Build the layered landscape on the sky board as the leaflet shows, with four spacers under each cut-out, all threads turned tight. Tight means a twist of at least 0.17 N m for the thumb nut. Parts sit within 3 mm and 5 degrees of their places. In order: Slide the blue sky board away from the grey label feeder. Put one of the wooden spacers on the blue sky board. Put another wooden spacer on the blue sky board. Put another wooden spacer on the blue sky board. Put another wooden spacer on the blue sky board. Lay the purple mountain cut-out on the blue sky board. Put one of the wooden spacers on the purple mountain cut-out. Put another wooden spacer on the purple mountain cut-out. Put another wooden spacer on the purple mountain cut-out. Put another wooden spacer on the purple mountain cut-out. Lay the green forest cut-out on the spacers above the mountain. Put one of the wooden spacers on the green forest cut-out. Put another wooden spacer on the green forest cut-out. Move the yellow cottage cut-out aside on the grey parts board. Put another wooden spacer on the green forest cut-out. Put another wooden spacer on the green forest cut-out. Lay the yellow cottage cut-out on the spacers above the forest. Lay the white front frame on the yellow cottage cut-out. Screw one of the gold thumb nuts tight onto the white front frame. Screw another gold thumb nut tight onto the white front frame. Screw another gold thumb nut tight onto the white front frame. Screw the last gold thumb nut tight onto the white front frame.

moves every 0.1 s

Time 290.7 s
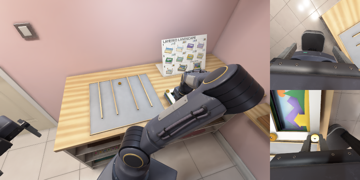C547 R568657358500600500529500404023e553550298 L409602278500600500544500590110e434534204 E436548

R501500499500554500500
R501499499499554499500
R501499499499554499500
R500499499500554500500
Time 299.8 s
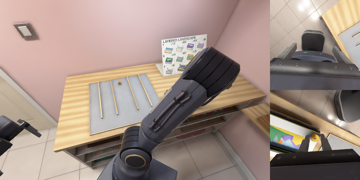C547 R568657358501600500437500422033e544545305 L409602278500600500544500590110e434534204 E436548

R500500499500446501500
R500499499500446501500
R500499499500446500500
R500500499500446500500
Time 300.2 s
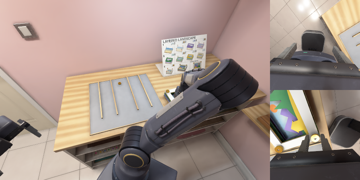C547 R568657358501600500514500401033e552549299 L409602278500600500544500590110e434534204 E436548

R500500499500446500500
R500499499500446500500
R499499499500446500500
R500499500500445500500
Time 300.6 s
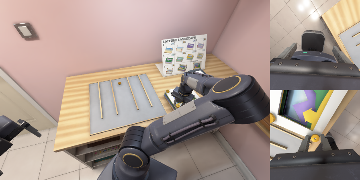C547 R568657358500600500582500443033e561556292 L409602278500600500544500590110e434534204 E436548

R500499499500445500500
R499499499500446500500
R499500499500446500500
R499500500500446500500
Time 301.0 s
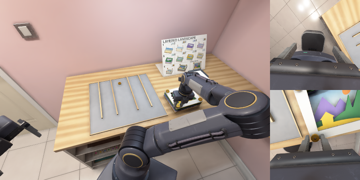C547 R568657358500600500598500521033e568564288 L409602278500600500544500590110e434534204 E436548

R500499499500445500500e516523491
R500499499500445500500
R500499499501446500500
R499499499500447500500
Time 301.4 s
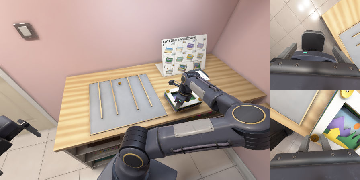C547 R568657358499600500559500581033e574573284 L409602278500600500544500590110e434534204 E436548

R499500499500446500500
R500500500500445500500e510520496
R500499499500445500500
R500499499500445500500
